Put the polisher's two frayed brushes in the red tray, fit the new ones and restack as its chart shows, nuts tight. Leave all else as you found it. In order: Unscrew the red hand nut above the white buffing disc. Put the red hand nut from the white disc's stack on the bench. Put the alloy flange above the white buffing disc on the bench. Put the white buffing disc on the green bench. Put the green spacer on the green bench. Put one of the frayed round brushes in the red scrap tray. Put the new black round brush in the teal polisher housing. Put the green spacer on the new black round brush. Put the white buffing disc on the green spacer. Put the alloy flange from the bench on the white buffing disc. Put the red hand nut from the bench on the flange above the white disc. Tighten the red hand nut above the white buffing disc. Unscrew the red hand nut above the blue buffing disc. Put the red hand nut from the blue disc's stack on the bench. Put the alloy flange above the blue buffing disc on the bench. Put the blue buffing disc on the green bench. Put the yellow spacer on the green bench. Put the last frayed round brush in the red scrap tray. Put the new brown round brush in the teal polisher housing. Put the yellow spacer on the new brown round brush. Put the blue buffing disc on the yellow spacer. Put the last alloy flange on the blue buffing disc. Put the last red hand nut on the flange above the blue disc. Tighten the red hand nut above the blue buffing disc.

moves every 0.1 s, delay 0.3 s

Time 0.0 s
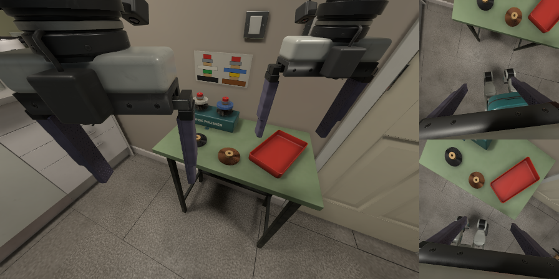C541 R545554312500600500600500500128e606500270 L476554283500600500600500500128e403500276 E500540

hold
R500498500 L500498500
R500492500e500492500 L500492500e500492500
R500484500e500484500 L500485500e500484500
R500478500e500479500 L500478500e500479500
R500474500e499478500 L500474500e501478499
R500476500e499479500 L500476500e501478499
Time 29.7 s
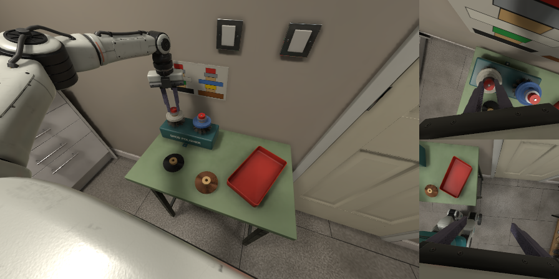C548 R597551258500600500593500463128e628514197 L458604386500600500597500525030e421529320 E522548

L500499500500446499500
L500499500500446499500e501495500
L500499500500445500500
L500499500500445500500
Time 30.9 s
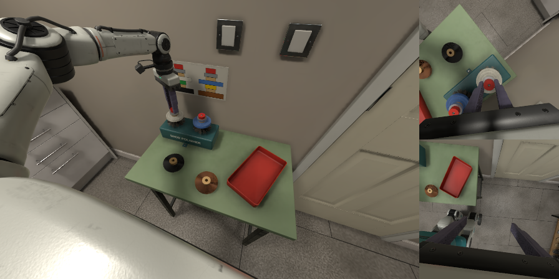C548 R597551258500600500593500463128e628514197 L458604386500600500435500576030e423525320 E522548

hold
hold
L500499500500500500510
L500499500500500500509
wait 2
L500499499
hold
L499500500500512500500
L499500500500534500500
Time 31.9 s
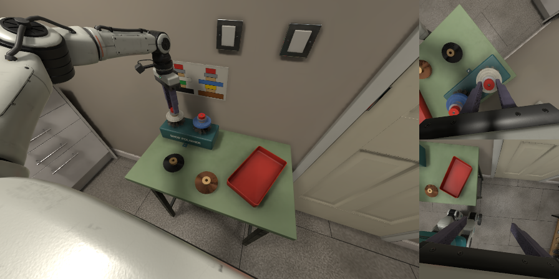C548 R597551258500600500593500463128e628514197 L458603386500600500436500576039e423525320 E522548

L500501500500549500500e499502500
L500501500500554500500
L501499500500554500500
L500500500500554500500e499502500
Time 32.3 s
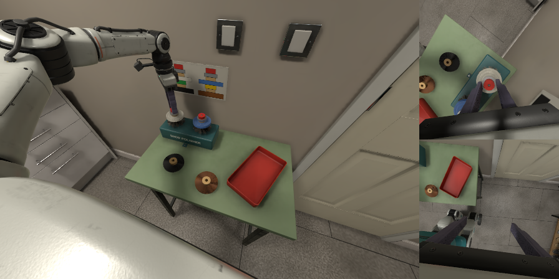C548 R597551258500600500593500463128e628514197 L458603385500600500464500593039e422526320 E522548

L500500500500555500500
L500500500500555500500
L500500499500554500500
L500500500500554500500e500501500
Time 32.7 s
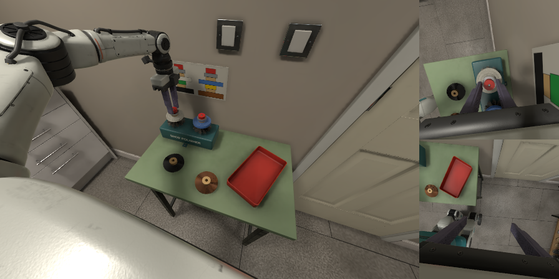C548 R597551258500600500593500463128e628514197 L458604386500600500543500590039e422527320 E522548

L500500500500555500500
L500500500500555500500
L500500500500554501500e500502500
L500500500500554501500
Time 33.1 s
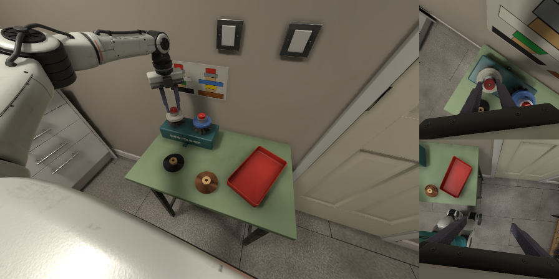C548 R597551258500600500593500463128e628514197 L458603385500600500592500540039e421528320 E522548

L500500500500554500500
L499501500500554500500e499501500
L500500501500555500500
L501499500500555500500
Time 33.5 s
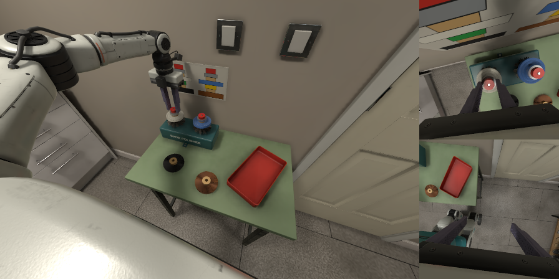C548 R597551259500600500593500463128e628514197 L458603385500600500587500451039e421530320 E522548

L500500500500554500500
L499500500500554500500e500500500
L500500500500554500500
L501499500501555500500
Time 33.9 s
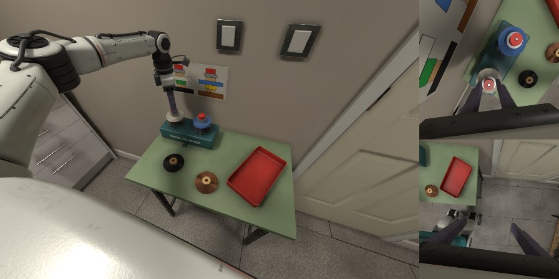C548 R597551259500600500593500463128e628514197 L458603386500600500534500406039e421531321 E522548

L500500500500555500500e499500499
L499500500500554500500
L500500500500542500500
L500500500500521500500
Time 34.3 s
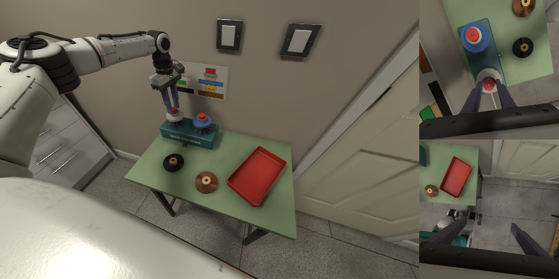C548 R597551258500600500593500463128e628514197 L458603385500600500446500416039e420532320 E522548

hold
hold
L500501500500499500461
hold
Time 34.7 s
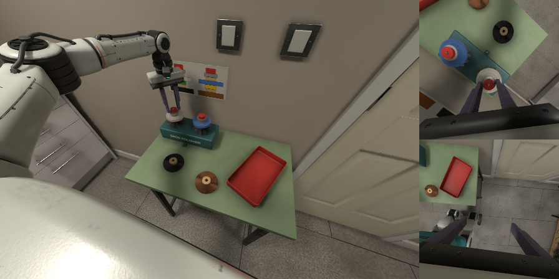C548 R597551258500600500593500463128e628514197 L458603385500600500413500451039e420532321 E522548

L500500500500500500500
hold
hold
hold
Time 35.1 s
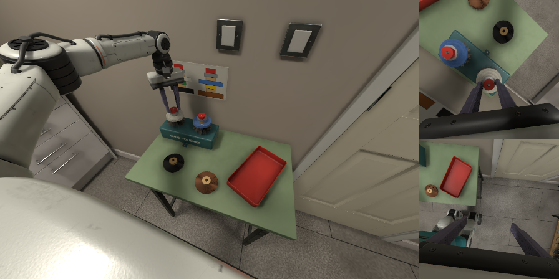C548 R597551258500600500593500463128e628514197 L458603385500600500413500451039e420532321 E522548

L499500500500488500500
L499500500500466500500
L499499500500451500500e501495500
L499499500500446500500
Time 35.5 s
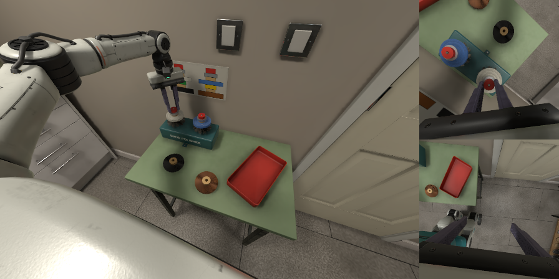C548 R597551258500600500593500463128e628514197 L458603386500600500413500451030e420532321 E522548

L499499500500445500500
L499499500500445500500
L499499500500446500500e501496500
L499499500500446500500
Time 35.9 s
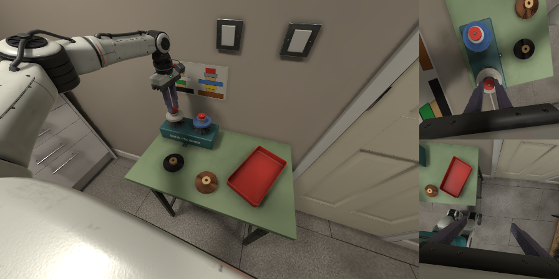C548 R597551258500600500593500463128e628514197 L458603386500600500468500405030e420531320 E522548

L499499500500445500500
L499498500500445500500
L499498499500446500500e501494500
L499498499500446500500
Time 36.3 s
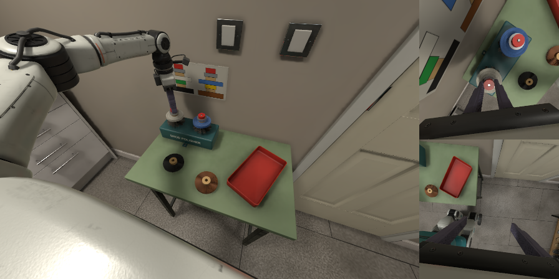C548 R597551258500600500593500463128e628514197 L458603386500600500547500412030e421530320 E522548

L499498499500445500500
L500498499500445500500
L500498499500446500500e502494500
L500498499500446500500
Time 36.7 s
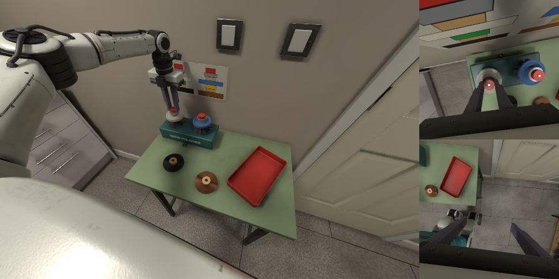C548 R597551258500600500593500463128e628514197 L458603386500600500597500474030e421529320 E522548

L500497499500445500500
L500497499500445500500
L500497499500446500500e501495499
L500497499500446500500
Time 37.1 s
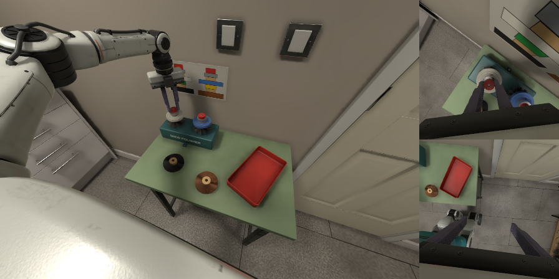C548 R597551258500600500593500463128e628514197 L458603386500600500585500553030e421528320 E522548

L500497499500445500500
L500497500500445500500e501496499
L500496500500446500500
L500496500500446500500e502494499
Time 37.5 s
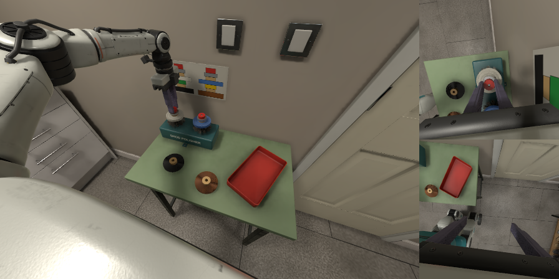C548 R597551258500600500593500463128e628514197 L458603385500600500530500596030e422527320 E522548

L500496500500458500500e501494498
L500496500500479500500
hold
hold
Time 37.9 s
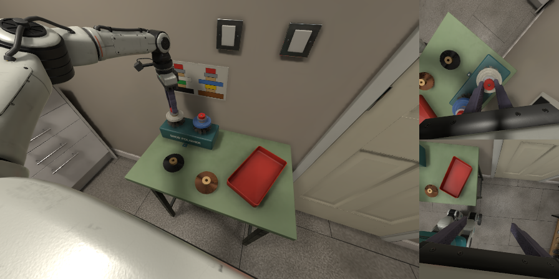C548 R597551258500600500593500463128e628514197 L458603385500600500451500587030e422526320 E522548

L500496500500500500510
hold
hold
hold
hold
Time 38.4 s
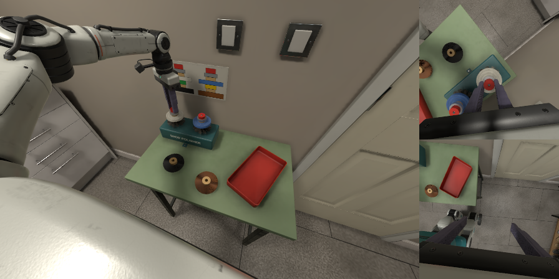C548 R597551258500600500593500463128e628514197 L458603385500600500435500576030e423525320 E522548

L500502499
L500502499500504500500
L500501500500523500500
L500501500500543500500
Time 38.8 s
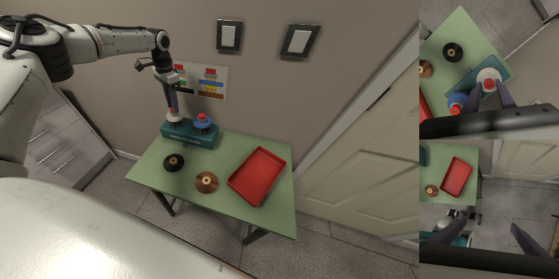C548 R597551258500600500593500463128e628514197 L458602386500600500435500576040e423525320 E522548

L500501500500552500500e499502500
L499501499500554500500
L500500500500555500500
L500501500500555500500
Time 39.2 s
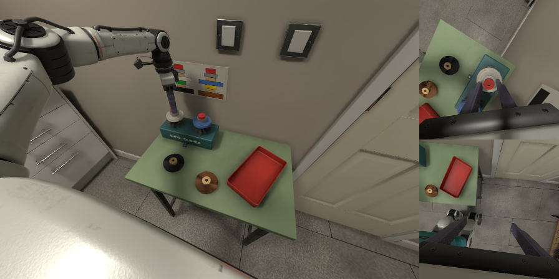C548 R597551258500600500593500463128e628514197 L458603386500600500473500596040e422526320 E522548

L500500500500554500500e500501500
L500500500500554500500
L501500500500555500500
L500501500500555500500e500503501
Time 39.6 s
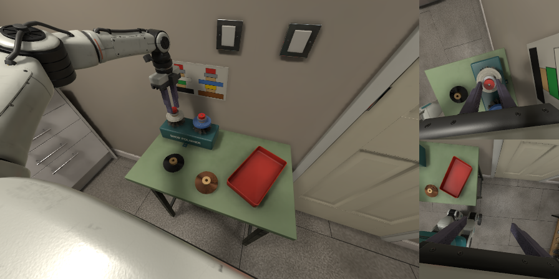C548 R597551258500600500593500463128e628514197 L458603386500600500552500585040e421528320 E522548

L499500500500554500500
L500500500500554500500
L500501500500555501500e501501500
L500501500501555500500
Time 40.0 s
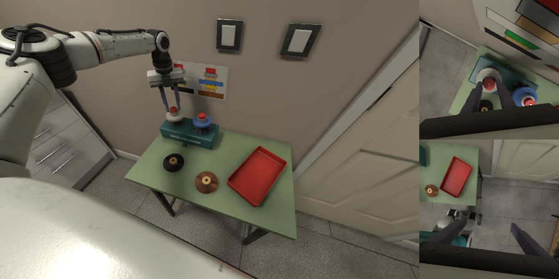C548 R597551258500600500593500463128e628514197 L458603386501600500598500521040e421528320 E522548

L500499500500554500500
L499500500500554500500
L501500500500554500500e500501500
L500501500500554500500
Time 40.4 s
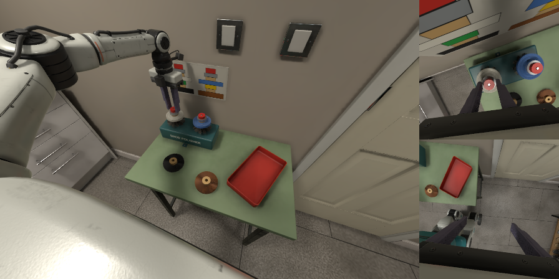C548 R597551259500600500593500463128e628514197 L458603386500600500582500443040e421529320 E522548

L500500500500555500500
L499501500500555500500e500501500
L500501500501554500500
L501500500501554500500
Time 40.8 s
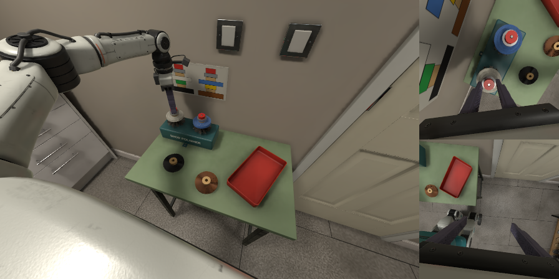C548 R597551259500600500593500463128e628514197 L458603386500600500515500401040e421531321 E522548

L500500500500555500500e500501500
L500500500500551500500
L500500500500532500500
hold
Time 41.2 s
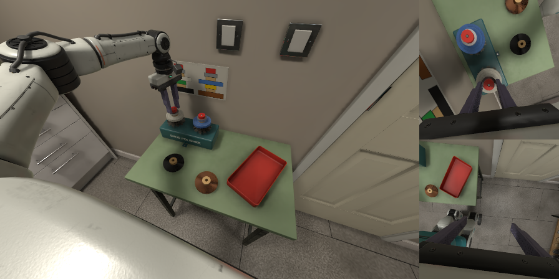C548 R597551258500600500593500463128e628514197 L458603385500600500438500422040e420532320 E522548

hold
L500500500500500500460
hold
hold
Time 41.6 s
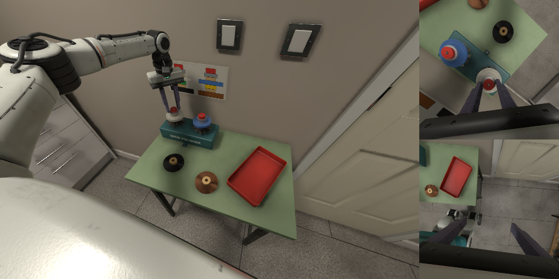C548 R597551258500600500593500463128e628514197 L458603385500600500413500451040e420532321 E522548

hold
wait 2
L500500500500496500500
L499500500500477500500
L499500500500457500500e500498500
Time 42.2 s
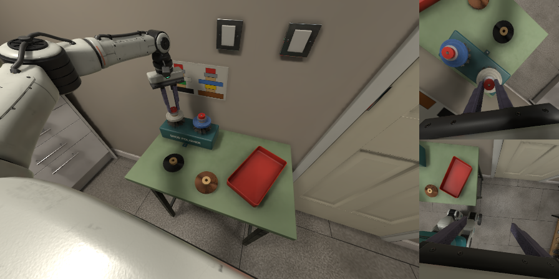C548 R597551258500600500593500463128e628514197 L458603386500600500413500451030e420532320 E522548

L499500500500447500500
L499499500500445500500e501495500
L499499500500446500500
L499499500500446500500
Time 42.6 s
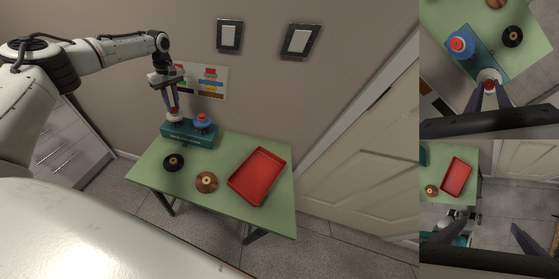C548 R597551258500600500593500463128e628514197 L458603386500600500433500426030e420532320 E522548

L499499500500445500500
L499499500500445500500e501496500
L499499500500446500500
L499499499500446500500
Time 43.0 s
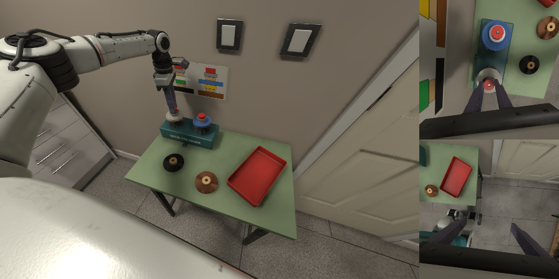C548 R597551258500600500593500463128e628514197 L458603386500600500508500400030e420531320 E522548

L499498499500445500500e500497500
L499498499500445500500
L500498499500446500500e502495500
L500498499500446500500
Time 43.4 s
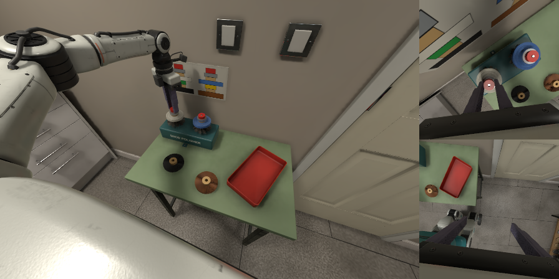C548 R597551258500600500593500463128e628514197 L458603386500600500572500430030e420530320 E522548

L500498499500445500500
L500498499500445500500e501496500
L500498499500446500500
L500497499500446500500
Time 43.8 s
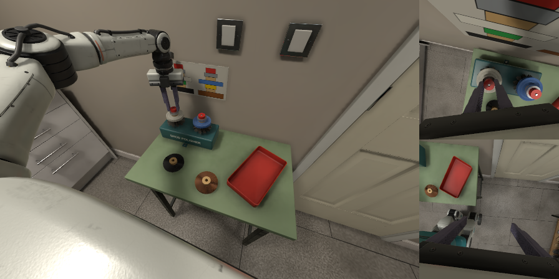C548 R597551258500600500593500463128e628514197 L458603386500600500599500515030e421528320 E522548

L500497499500445500500e501495499
L500497499500445500500
L500497500500446500500
L500499500500446500500e501496499
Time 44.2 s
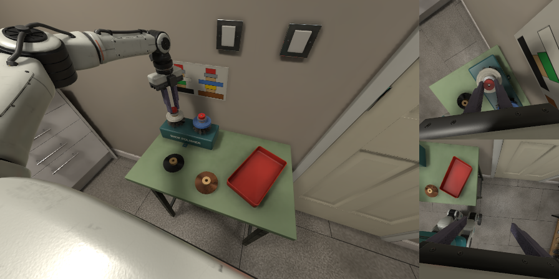C548 R597551258500600500593500463128e628514197 L458603385500600500557500582030e421528320 E522548

L500500500500446500500
L500499500500449500500e501494498
L500500500500468500500
L500500500500489500500
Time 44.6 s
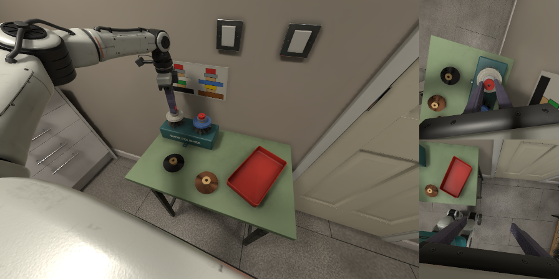C548 R597551258500600500593500463128e628514197 L458602385500600500479500598030e422526320 E522548

hold
hold
L500493500500510500500
L500487498500522500500
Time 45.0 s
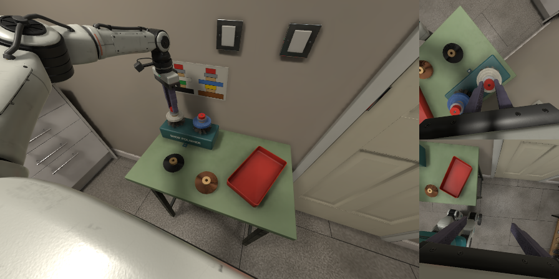C548 R597551258500600500593500463128e628514197 L458602386500600500436500576030e423525320 E522548

L496482489501535500500
L492483478500544500500
L489494468500548500500e465494484
L487509462499549500500e463501483
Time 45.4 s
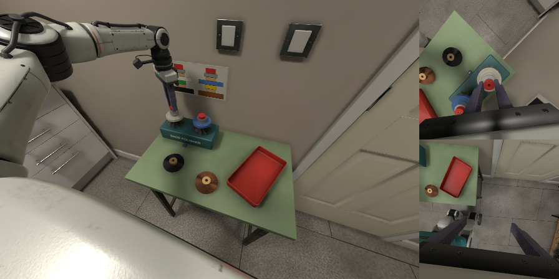C548 R597551258500600500593500463128e628514197 L458600385500600500448500586030e422524320 E522548

L488524464499549500500e467509485
L490535470499549500500e475514489
L492543477499549501500e484517494
L495546483499549500500e490517497
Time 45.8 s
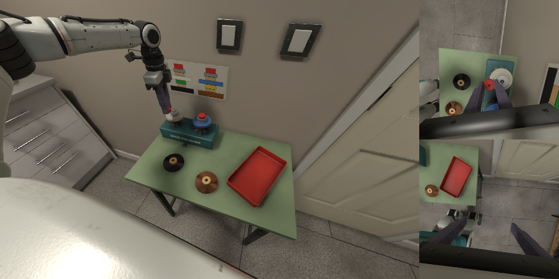C548 R597551258500600500593500463128e628514197 L453597373500600501516499599030e407522313 E522548

L497547488499549500500e496516500
L497547492500549500500e499517502
L498546495500549500500e504517505
L499542497500547500500e504515504
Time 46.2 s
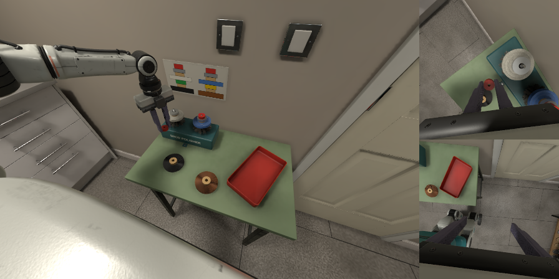C548 R597551259500600500593500463128e628514197 L450612363500600500572500569030e399529310 E522548

L499531499501539500500e505511504
L500519500501528500500
L500510500500515500500
L500506500
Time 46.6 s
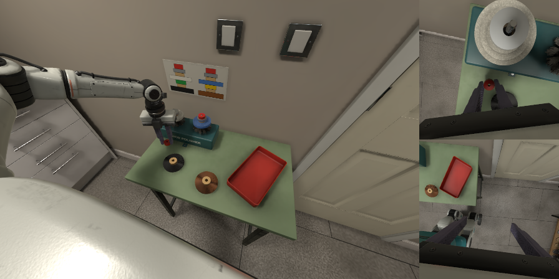C548 R597551258500600500593500463128e628514197 L449634359500600499600500495030e401536312 E522548

L500503500
L500501500500500500500
hold
hold
